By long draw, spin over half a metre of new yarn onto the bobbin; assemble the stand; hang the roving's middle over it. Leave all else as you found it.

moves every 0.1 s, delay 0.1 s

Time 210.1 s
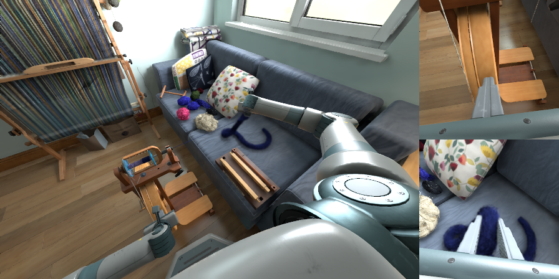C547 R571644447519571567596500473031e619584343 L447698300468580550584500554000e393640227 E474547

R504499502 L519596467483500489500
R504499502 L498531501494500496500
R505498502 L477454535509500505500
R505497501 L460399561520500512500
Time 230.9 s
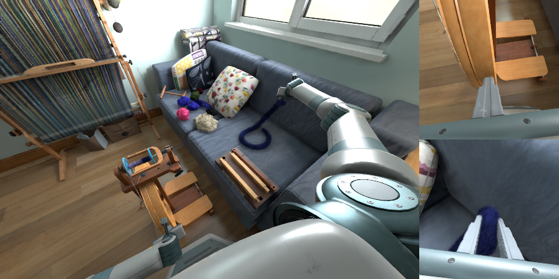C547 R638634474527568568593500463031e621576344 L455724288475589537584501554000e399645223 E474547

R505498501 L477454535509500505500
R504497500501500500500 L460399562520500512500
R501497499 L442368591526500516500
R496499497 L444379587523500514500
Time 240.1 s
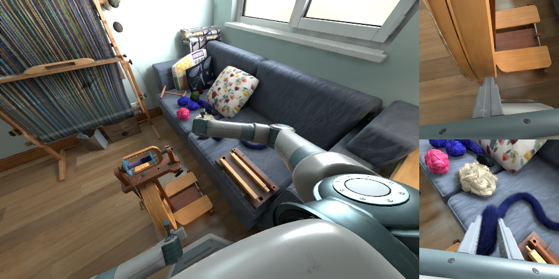C547 R504654412512574566598500483031e580604352 L454725290476590537584501554000e400645223 E474547

R505498502 L442368591526500516500
R505498502 L445379586523499514500
R505498503 L488446517509499505500
R505498503 L538526439492500495500
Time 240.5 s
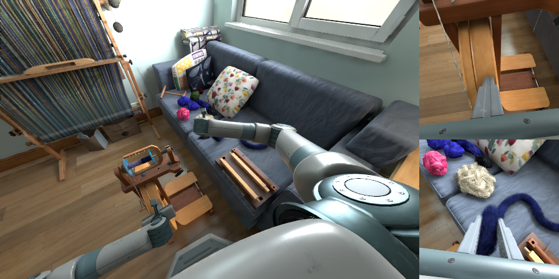C547 R506653413512574566598500482031e581604352 L439689314464574556584500554000e390636234 E474547

R505497502 L560600406480500488500
R505497501 L553638416475500485500
R505498502 L528615453480500488500
R505500503 L506561486489500492500
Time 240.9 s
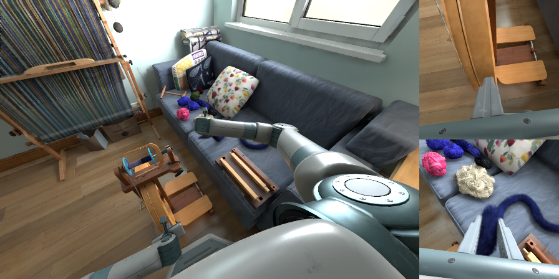C547 R507653414512574567598500482031e582603352 L454717291473587541584501554000e397643226 E474547

R505499503 L484482522504500501500
R505498502 L468418550517500509500e475481523
R505498502 L449377581525500515500
R505498502 L437364599526500517500
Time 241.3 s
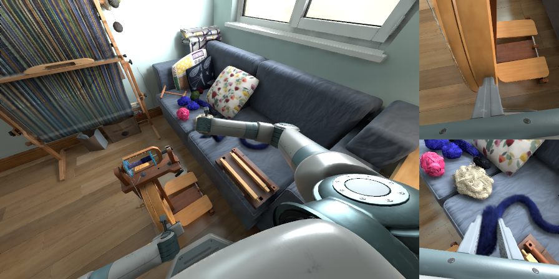C547 R509653415512574567598500482031e584603352 L448708299471583547585500553000e394640228 E474547

R505498503 L466417551515499510500
R504499503500501500500 L520494466498499499500
R505497502 L556575411484500490500
R505496500 L559628407476500485500
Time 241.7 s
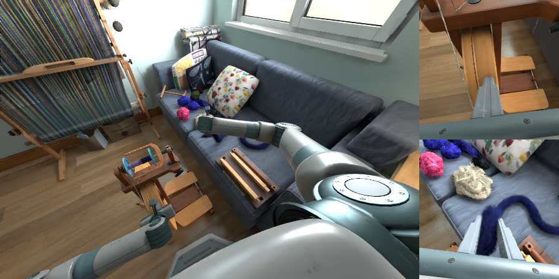C547 R511653415513574566598500481031e585602351 L443691306466577554584500554000e389635234 E474547

R505497501 L538630438477500486500
R504500503 L515586474
R505500503 L493515509498500498500
R505498503 L474441540512500507500
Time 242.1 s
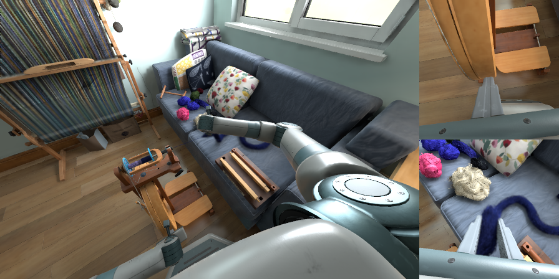C547 R512652416513574566598500481031e586602352 L455726288476590536584501554000e400645223 E474547

R505498502 L456391568522500513500
R505498502 L439365595526500516500e461462547
R505498502 L451390576521499513500
R505499503 L499462500505500503500
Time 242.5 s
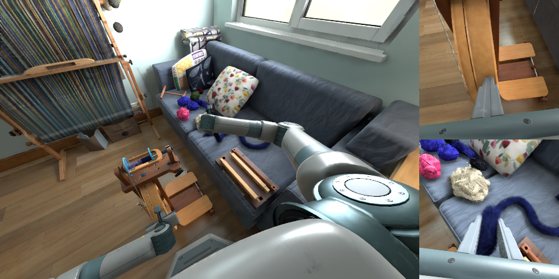C547 R513652418513574566598500481031e587601352 L441695310466577554584500554000e392639231 E474547

R505498502 L545543428489500493500
R505497501 L560610405479500487500
R505497501 L549638422476500485500
R504499502 L524606460481500489500
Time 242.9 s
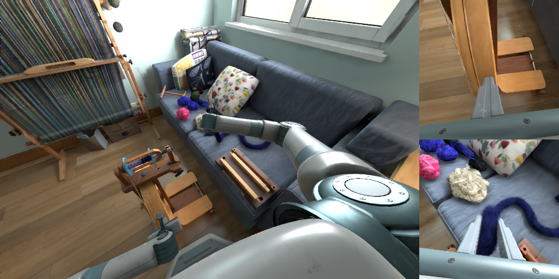C547 R515652418513574566598500481031e588601352 L451707295470584546584500554000e394641228 E474547

R504499503 L502547494491500494500
R505498502501501500500 L480467529506500503500
R505498502 L464408556518500511500
R505498502 L446372585525500516500
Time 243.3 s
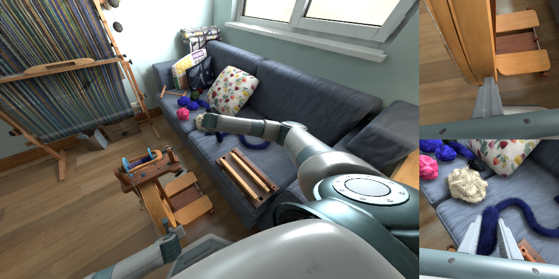C547 R516652419513574566598500481031e589600351 L452720293474588540584501554000e398644225 E474547

R505498502 L439370595526500516500e464461548
R505498503 L478431535513499507500
R505499503 L529510452496500497500
R505497501 L558588408482500489500
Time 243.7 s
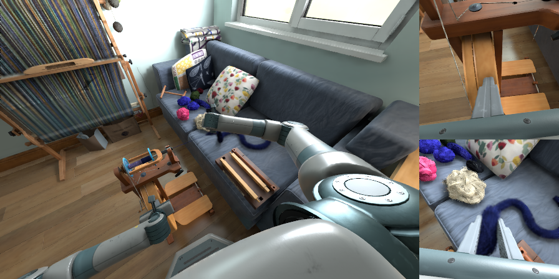C547 R518652420513573567598500480031e591600350 L439688313464574556584500554000e388634236 E474547

R505496500 L556635411475500485500
R505497501 L533622446479500487500
R504500503 L511574480
R505499503 L488497516501500499500
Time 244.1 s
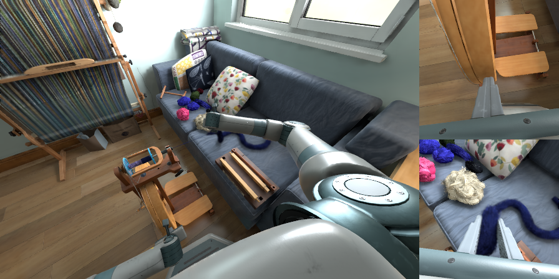C547 R519651421513573567598500480031e591600351 L455724289475589538584501554000e398644224 E474547

R505498503 L471429545514500508500
R505497502 L453384574523500514500
R505498502 L437363599527500517500e461461550
R505498502 L458403565518499512500
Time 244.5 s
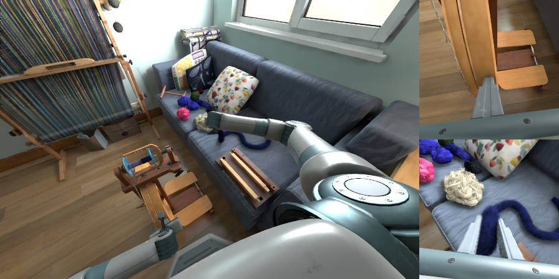C547 R521651422513573567598500480031e593599351 L446704302469582549585500553000e394641228 E474547

R505499503 L510477482502500501500
R505498502 L551561419486500491500
R505496501 L560620405478500486500
R504496501500501500500 L543635430477500486500
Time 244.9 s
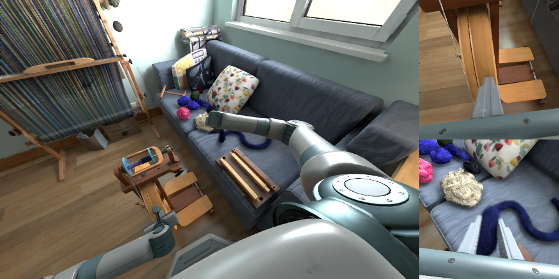C547 R523651422513573567598500480031e594598350 L448698300468580550584500554000e391638232 E474547

R504499503 L519596467483500490500
R504499503 L498531502494500496500
R505499502 L477454535509500504500
R506498502 L460399562520500512500
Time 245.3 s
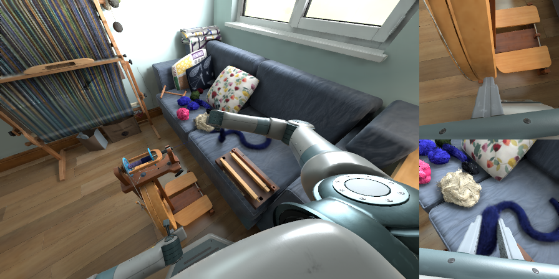C547 R524651423514574566598500479031e595598350 L454725290476590537584501554000e399644224 E474547

R505498502501500500500 L442368590526500516500
R505498502 L434370603526499516500e462458552
L448408581519499512500
L470449545
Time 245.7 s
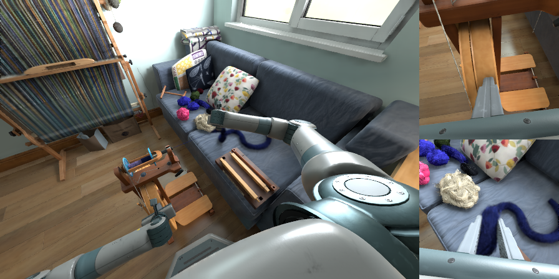C547 R525650425514573567598500479031e596598350 L437688316463573557584500554000e389636235 E474547

L489480515504500503500
L497492504
hold
hold
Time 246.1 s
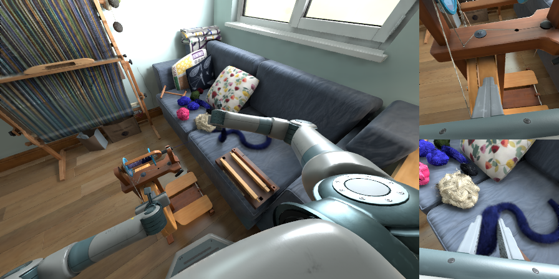C547 R526650424514573567598500479031e596597350 L433680323461569561584500554000e385630241 E474547

hold
hold
hold
R501498500 L534533446492500495500
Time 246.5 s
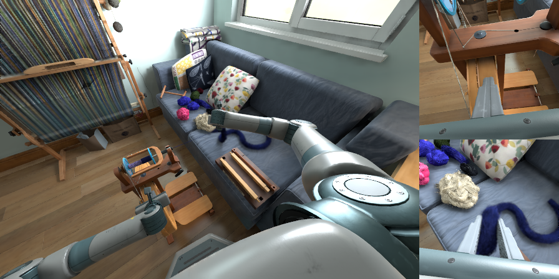C547 R526650424514573567598500479031e596597350 L433679323461569561584500554000e385630241 E474547

R503498501 L564569398484500489500
R504498501 L575615382476500485500
R505497501 L560642403473500483500
R504498502 L533624444478500486500
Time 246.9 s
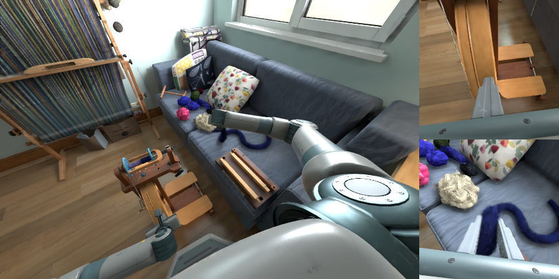C547 R527650425514573567598500479031e597597350 L449702297469582549584500554000e393639230 E474547

R505500503 L510574480
R505499503500501499500 L488497516501500499500
R505498502 L471429545514500508500
R505498501 L453384575523500514500
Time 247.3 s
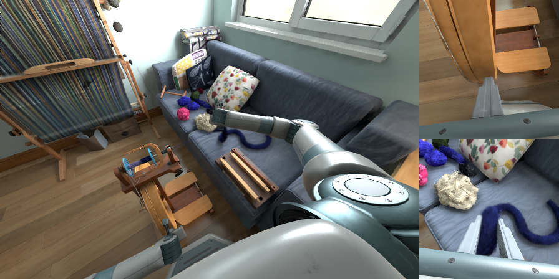C547 R528650426514573567598500479031e598597350 L453723291476589538584500554000e398644225 E474547

R505498501 L436363600527500517500e461460550
R505498502 L458400565519499512500
R505499503 L509476483502500502500
R505498502 L551560419486500492500
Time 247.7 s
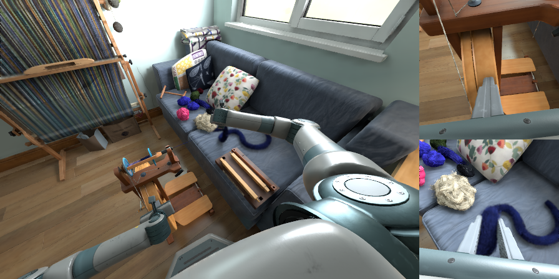C547 R530650427515573567598500478031e598596350 L438688315464574557584500554000e388634236 E474547

R505496500 L559620406477500486500
R504496500 L543635430477500485500
R504499502 L519596467
R504499503 L498531501495500496500
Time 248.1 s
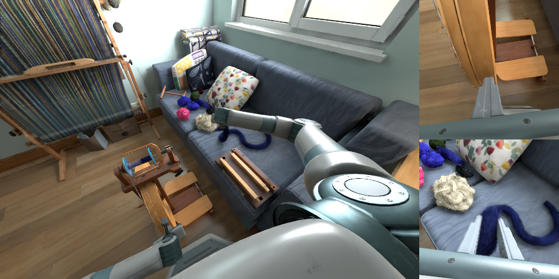C547 R531649427515573567598500478031e599596350 L454721290474588539584501554000e397643226 E474547

R505498503 L477454535509500505500
R505497502 L460399562520500512500
R505498502 L442368590526500516500e463464544
R505498502501501500500 L444379587523499514500
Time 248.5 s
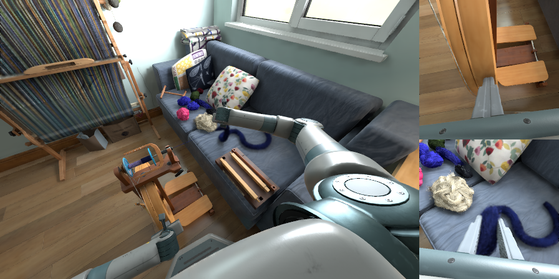C547 R532649428515573567598500478031e600595350 L448708299471584546585500553000e395642227 E474547

R505499502 L488447517508499505500
R505498502 L537527440492500495500
R505497501 L560600406480500488500
R505496501 L553638416476500485500
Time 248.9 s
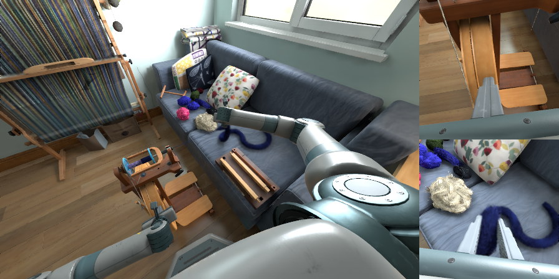C547 R534649429516573567597500478031e601595349 L445694303467579552584500554000e390636233 E474547

R504498502 L528615453480500488500
R504499503 L506562487489500493500
R504498502 L484482522504500501500
R505497502 L468418550516500509500
